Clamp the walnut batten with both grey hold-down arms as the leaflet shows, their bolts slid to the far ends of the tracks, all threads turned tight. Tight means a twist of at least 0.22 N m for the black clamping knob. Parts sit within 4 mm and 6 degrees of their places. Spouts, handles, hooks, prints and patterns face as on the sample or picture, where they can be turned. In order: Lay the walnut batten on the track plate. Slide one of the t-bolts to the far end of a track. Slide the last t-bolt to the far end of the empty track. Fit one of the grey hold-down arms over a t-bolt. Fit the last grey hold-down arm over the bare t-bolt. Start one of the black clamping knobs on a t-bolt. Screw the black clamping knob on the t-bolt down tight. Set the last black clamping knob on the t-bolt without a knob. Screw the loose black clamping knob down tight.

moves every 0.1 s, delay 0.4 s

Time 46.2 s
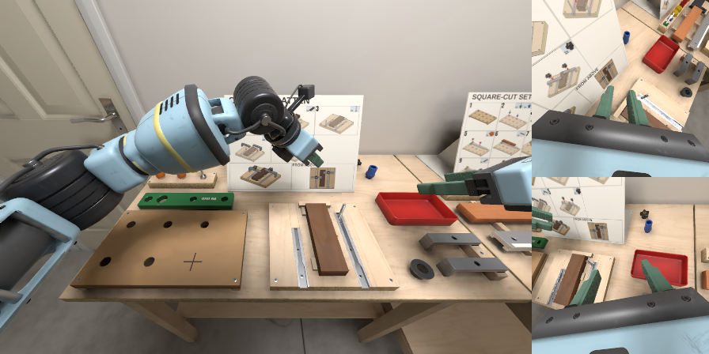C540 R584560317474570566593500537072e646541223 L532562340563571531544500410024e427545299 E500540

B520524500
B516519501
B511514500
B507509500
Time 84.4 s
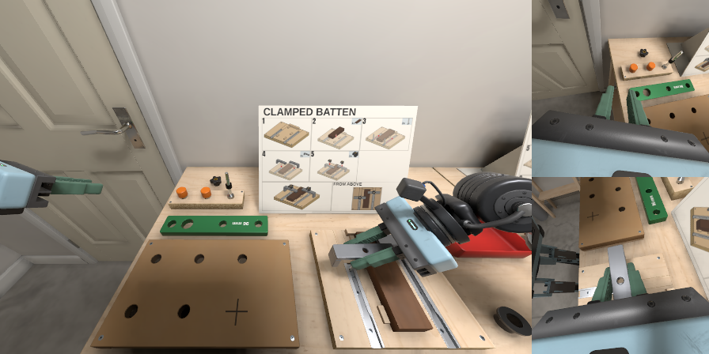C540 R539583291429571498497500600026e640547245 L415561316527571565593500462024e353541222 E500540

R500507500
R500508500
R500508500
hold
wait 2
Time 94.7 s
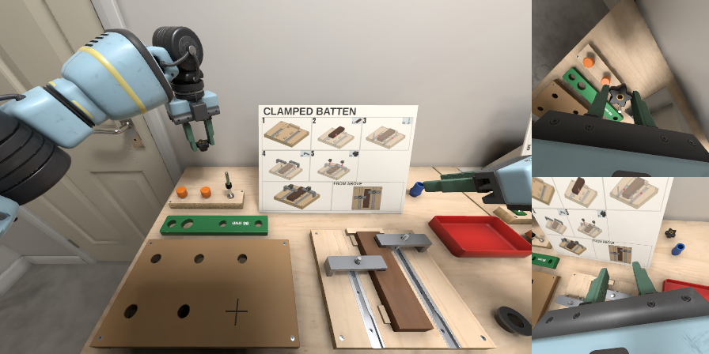C540 R583559316473570566593500538043e646541223 L458562358500600500578500562039e418529296 E500540

B493484500
B490478500
B487473500
B485470500
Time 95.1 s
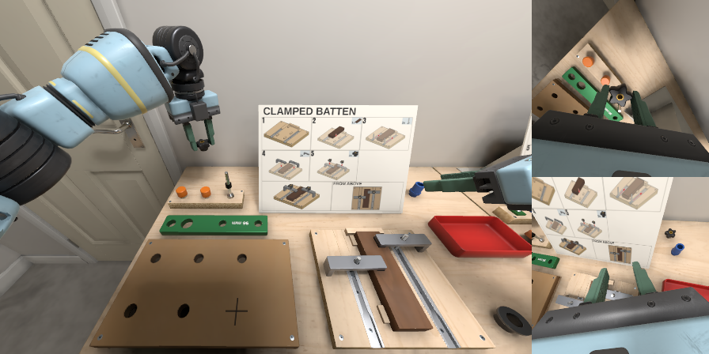C540 R584559316473570566593500538043e646541222 L459562358500600500579500562039e419529296 E500540

B484468501
B484466501
B484466500
B484468500
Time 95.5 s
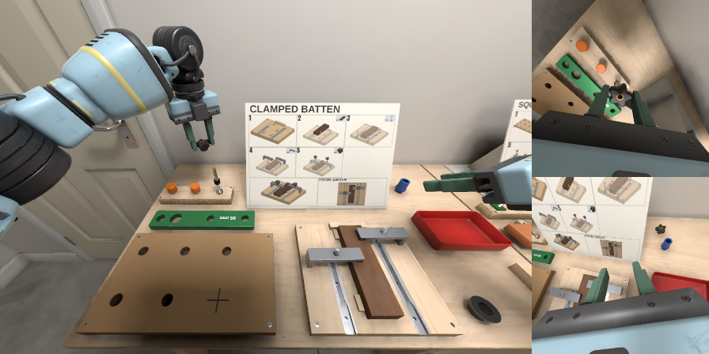C540 R583559316473570566593500538043e644541223 L459562358500600500579500562039e417529297 E500540

B485470500
B487473500
B490478500
B492484500
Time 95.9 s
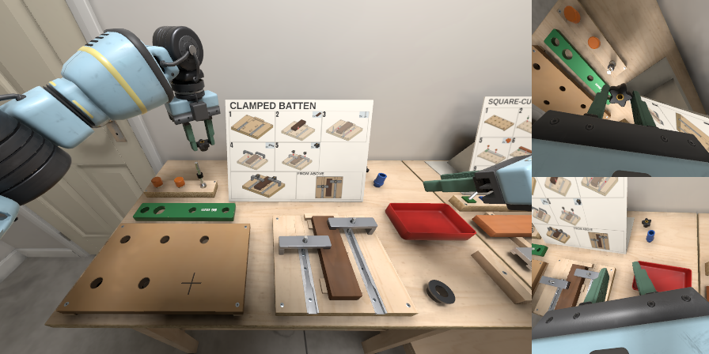C540 R583559316473570566593500538043e644541223 L459562358500600500579500562039e416529297 E500540

B495490500
hold
hold
hold
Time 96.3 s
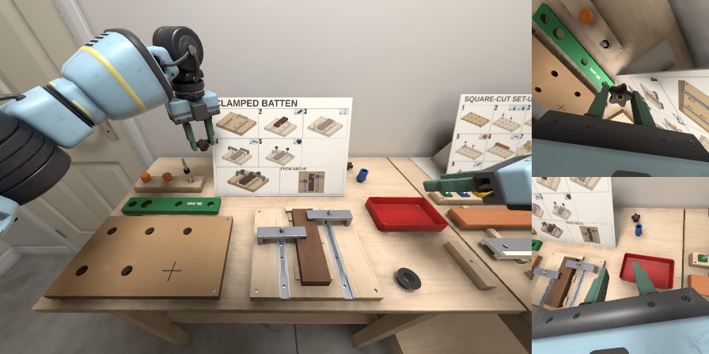C540 R583559316473570566593500538043e644541223 L458562358500600500579500562039e417529296 E500540

hold
hold
L507500493500498500500e496498498
L514502486500496500500e493495497
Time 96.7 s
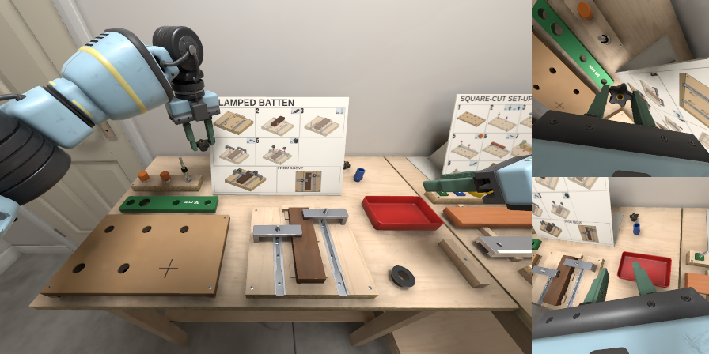C540 R583559316473570566593500538043e646541222 L459562358500600500579500562039e419529296 E500540

L522503479500495500500e492489495
L529504472500493500500
L533505468500492500500
L534506467500492499500
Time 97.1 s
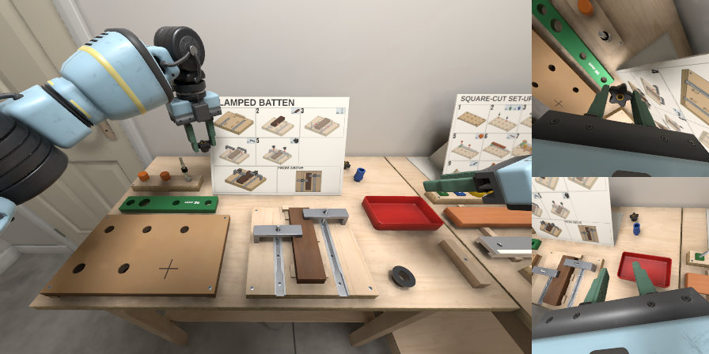C540 R583559316473570566593500538043e646541223 L461562356500600500577500564039e418529296 E500540

L534506467499492499500
L535505467499492500500
L535505467500492500500
L534505466500491500500
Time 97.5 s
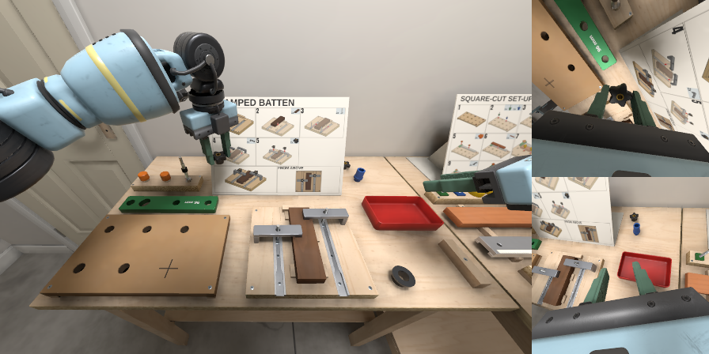C540 R583559316473570566593500538043e646541223 L473564343499600501570500571039e415526295 E500540

L534505466499491500500
L534505468499492499500
L533505469500492499500
L530505470500493500500
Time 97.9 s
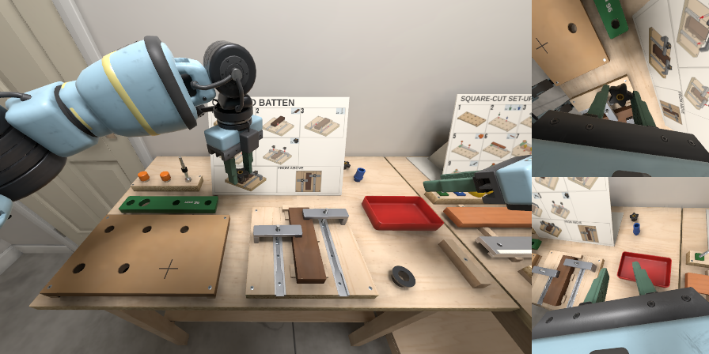C540 R583559316473570566593500538043e646541223 L488567328500600501561500580039e419526295 E500540

L523504477500495500500
L516502485500496500500
L508501493
hold
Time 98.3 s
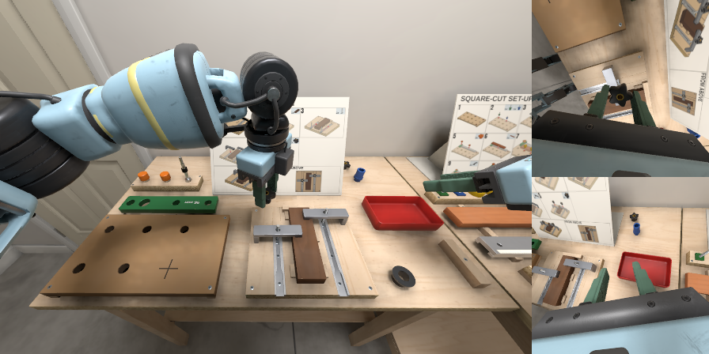C540 R583559316473570566593500538043e646541223 L503569313500600500550500587039e427526297 E500540

hold
hold
hold
hold
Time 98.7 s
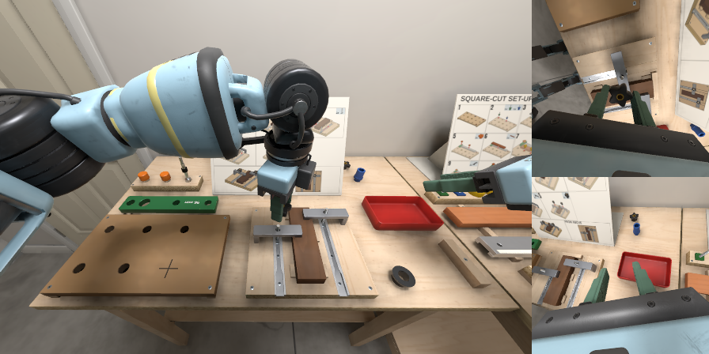C540 R583559316473570566593500538043e646541223 L508570308500600500546500589039e433526297 E500540

hold
L499500500
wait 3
L500508501
L499517502
L499521503e497506501
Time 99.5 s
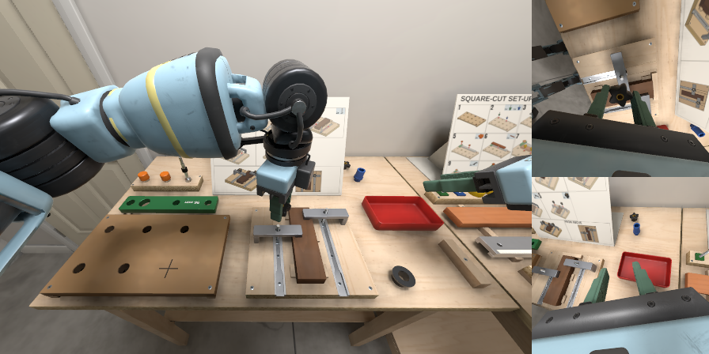C540 R583559316473570566593500538043e646541223 L508570308500600500546500589039e432526297 E500540

L499520502e499505501
L499516501e500508502
L500513500
L500507500
hold
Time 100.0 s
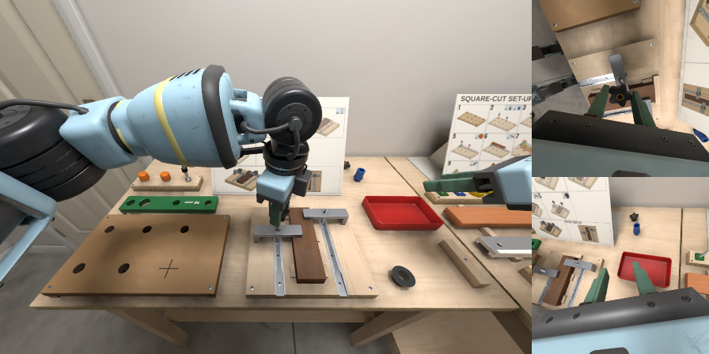C540 R583559316473570566593500538043e646541223 L508576308500600500546500589039e432528298 E500540

hold
hold
hold
L501501501
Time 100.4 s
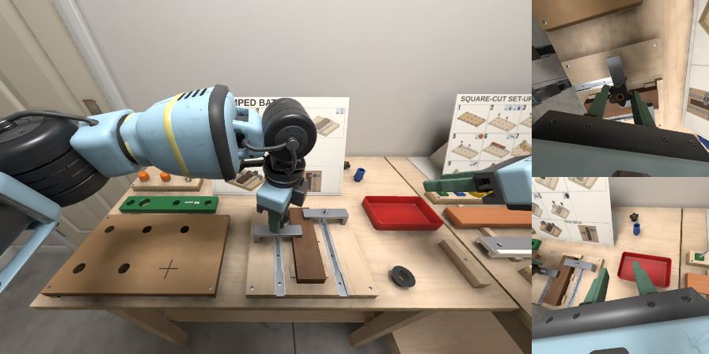C540 R583559316473570566593500538043e646541223 L508582309500600500546500589039e431531298 E500540

L501503501
L500505501
L500506500
L500506500
L500506500
L500505500
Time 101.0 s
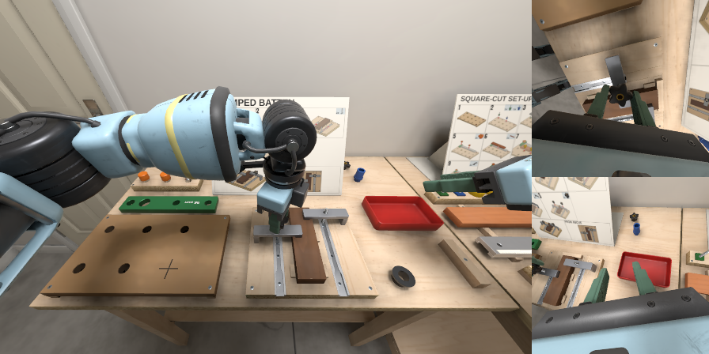C540 R583559316473570566593500538043e646541223 L508582309500600500546500589039e431531298 E500540

L500505500
L500504500
L500500500
hold
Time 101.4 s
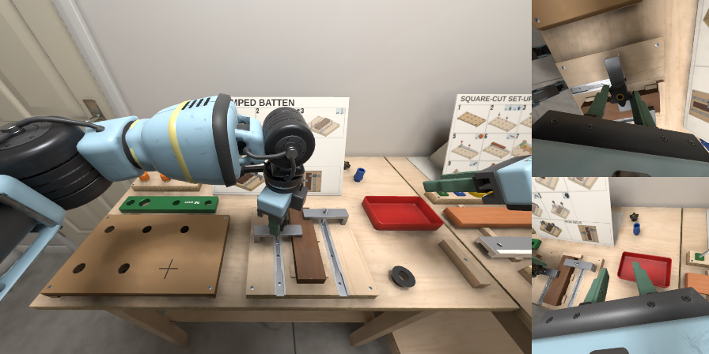C540 R583559316473570566593500538043e646541223 L508585309500600500546500589039e431533298 E500540

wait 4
L499500500500522500500
L499500500500544500500
L500500500500550500500
L500500500500550501500
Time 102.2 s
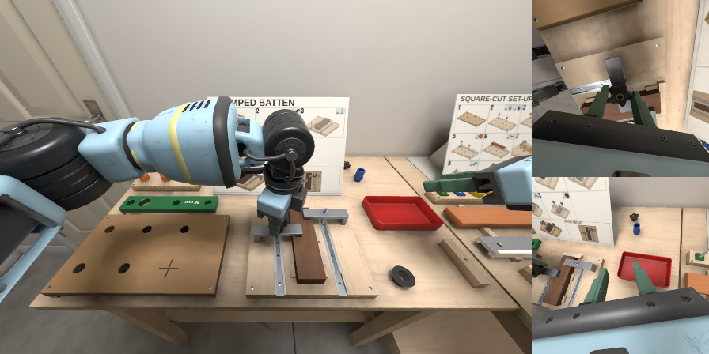C540 R583559316473570566593500538043e646541223 L508586309500600500546500589039e431533298 E500540

L500500500500551501500
L500500500500552500500
L500500500499551500500
L500501500499551501500
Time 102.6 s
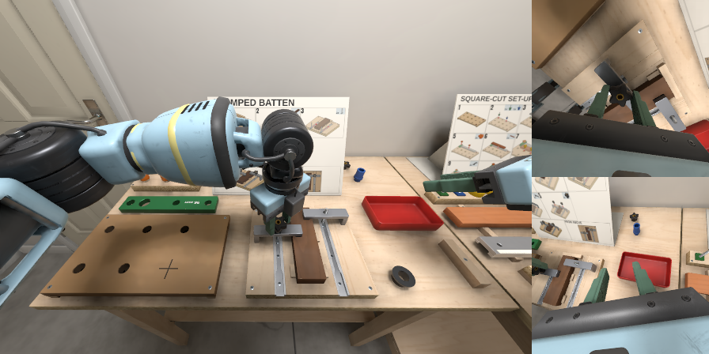C540 R583559316473570566593500538043e646541223 L508586309500600500584500555039e431535298 E500540

L500501500500551501500
L500500500500551500500
L500500500499551500500
L500500500499551500500
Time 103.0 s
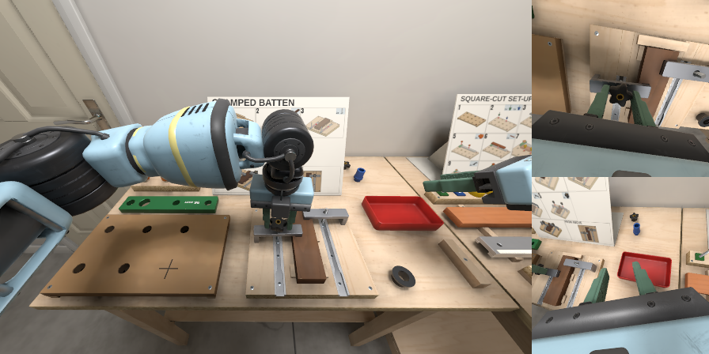C540 R583559316473570566593500538043e646541223 L508586309500600500598500480039e431536299 E500540

L500501499499552500500e500499500
L500501499499552501500
L500501499499551501500
L500501499499551500500
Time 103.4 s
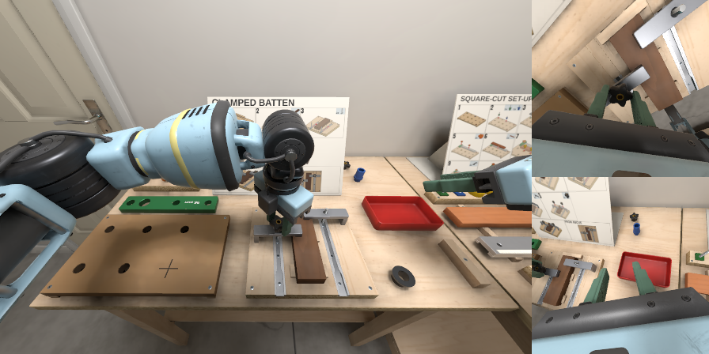C540 R583559316473570566593500538043e646541223 L508586309500600500556500417039e432538299 E500540

L499501500499551500500
L499501500499551501500
L499501500499551501500
L499501500500551501500
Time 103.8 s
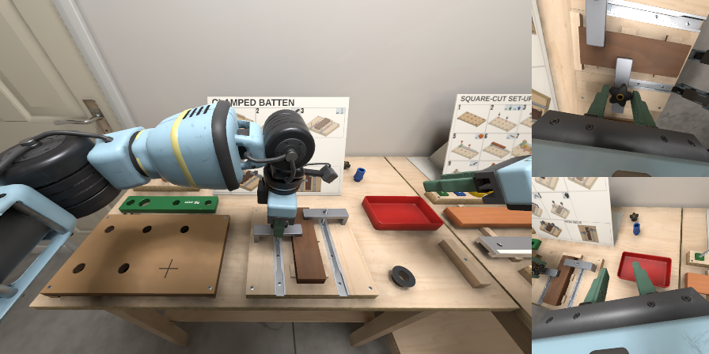C540 R583559316473570566593500538043e646541223 L508586309500600501481500402039e432538299 E500540

L499501500500551501500
L499501500499551501500
L499501500499552501500
L499501500500551501500
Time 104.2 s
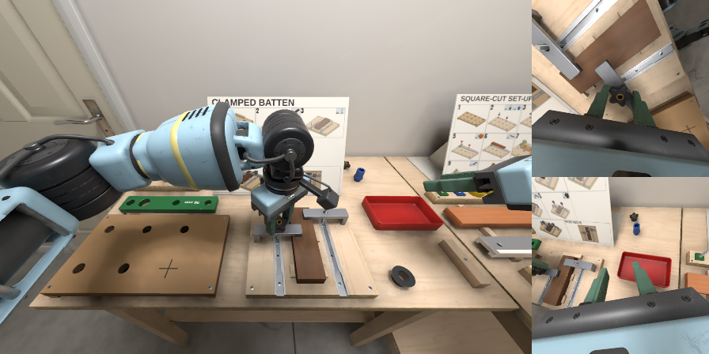C540 R583559316473570566593500538043e646541223 L508586309500600500417500444039e431539299 E500540

L499501500500551501500
L499501500500551501500
L499501500500551501500
L499501500500548501500e501497500
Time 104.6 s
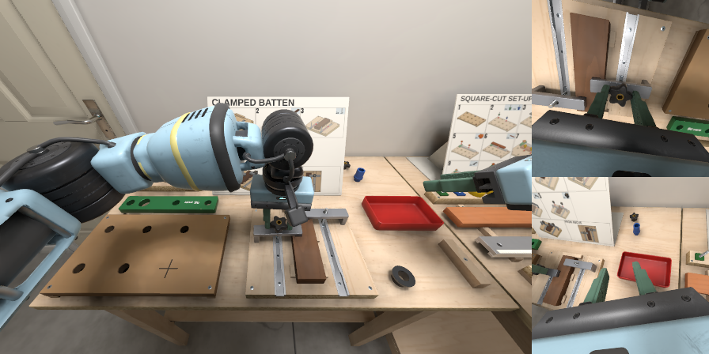C540 R583559316473570566593500538043e646541223 L508586309501600500402501518039e431541299 E500540

L500501500500530501500
hold
hold
L499501500500500500500
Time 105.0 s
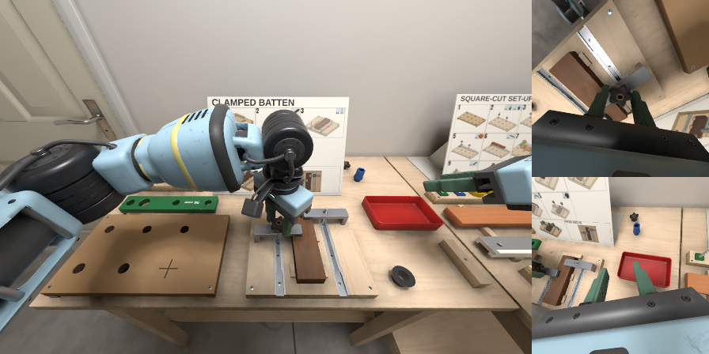C540 R583559316473570566593500538043e646541223 L508586309500600500443500582039e432541299 E500540

hold
L499501500500500500510
hold
hold
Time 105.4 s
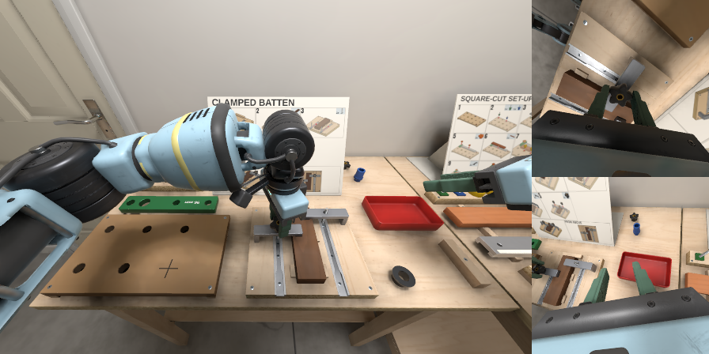C540 R583559316473570566593500538043e646541223 L508586309500600500466500594039e432540299 E500540

hold
L501500500501496501500
L501500500501477500500
L500499500500458500500
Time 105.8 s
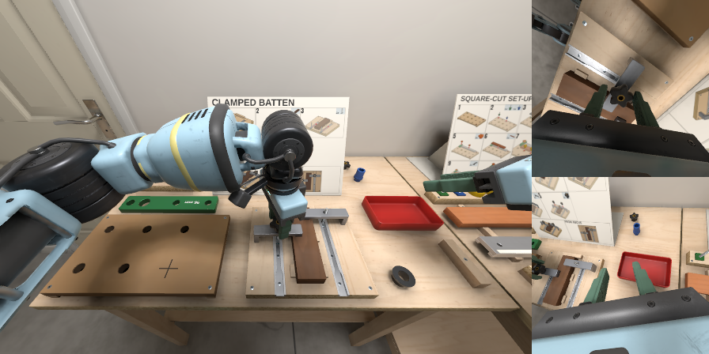C540 R583559316473570566593500538043e646541223 L508586309500600500467500594049e431541299 E500540

L499499500500449500500
L500500500501447500500
L500500500501447499500
L500500500500448499500
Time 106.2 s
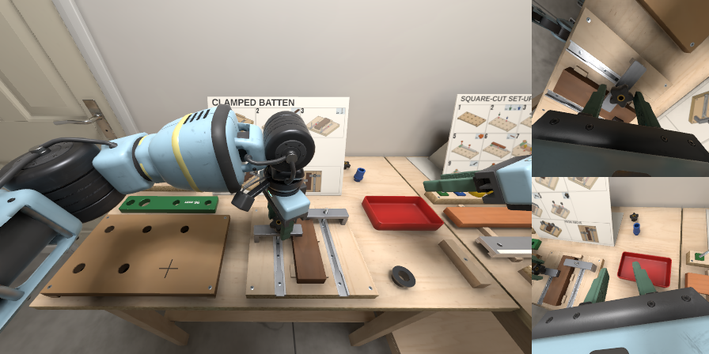C540 R583559316473570566593500538043e646541223 L508586309500600501453499588049e432540299 E500540

L500500500500448499500
L500500500500447500500
L500500500500447500500e501496500
L500500500501447500500
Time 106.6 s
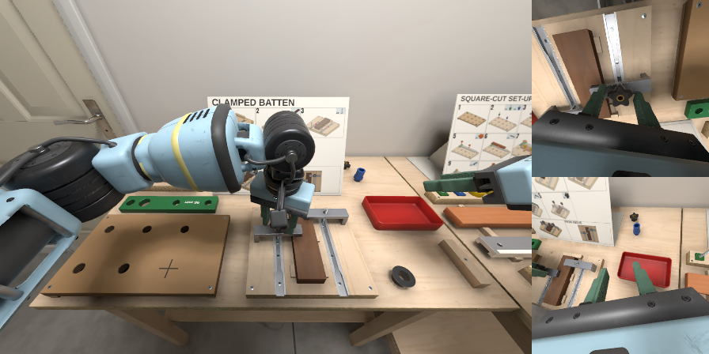C540 R583559316473570566593500538043e646541223 L508586309500600501404499529049e432540299 E500540

L500500500501447500500
L500500500500447499500
L500500501500448499500
L500500501501448500500
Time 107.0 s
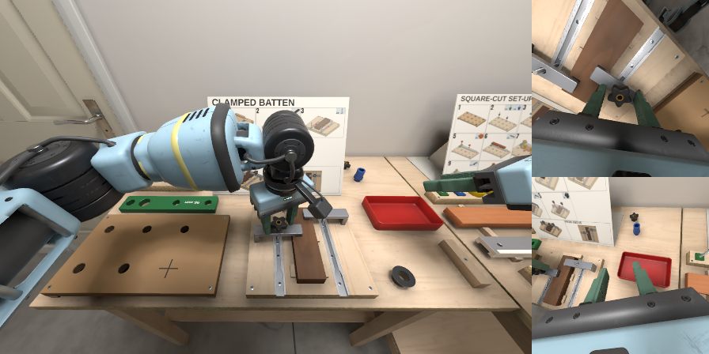C540 R583559316473570566593500538043e646541223 L508586309500600500413500451049e432539299 E500540

L501500500501447500500
L501500499500447500500e501496500
L500500500500448499500
L499500500501448500500
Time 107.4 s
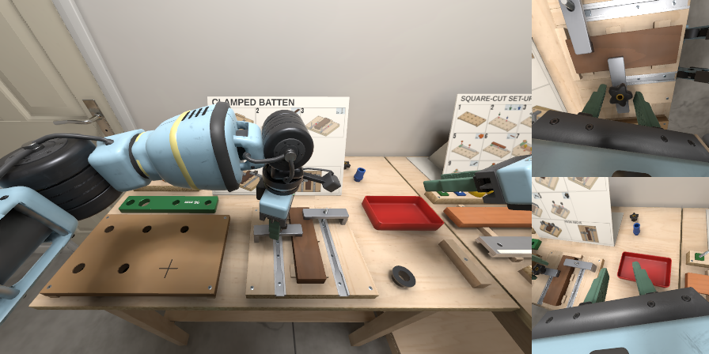C540 R583559316473570566593500538043e646541223 L508586309500600500475500403049e431539299 E500540

L500500500501447500500
L501500500500447499500
L500500500500447499500
L499500500500447500500
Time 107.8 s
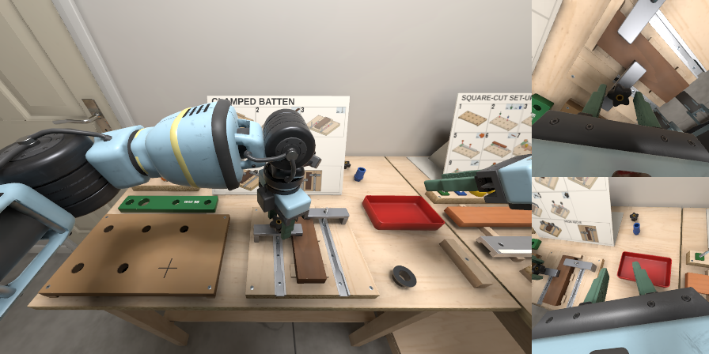C540 R583558316473570566593500538043e646541223 L508585309500600500552500415049e431537299 E500540

L500500500500448500500
L500500500501448500500e500493499
L500500500501447500500
L500499500500447500500
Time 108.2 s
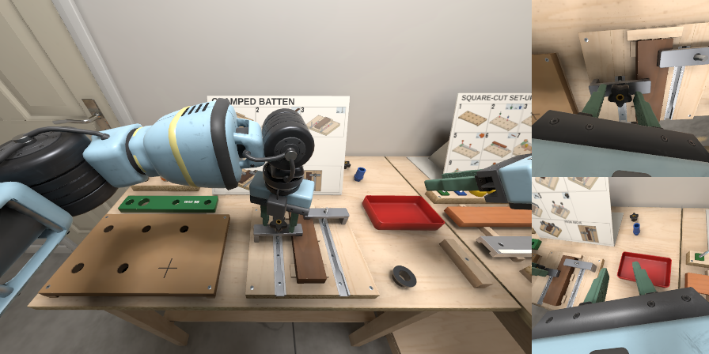C540 R583558316473570566593500538043e646541223 L508585309500600500598500479049e431536299 E500540

L500501500500447499500
L500500500500451499500
L500500500500470500500
L500500500500490500500
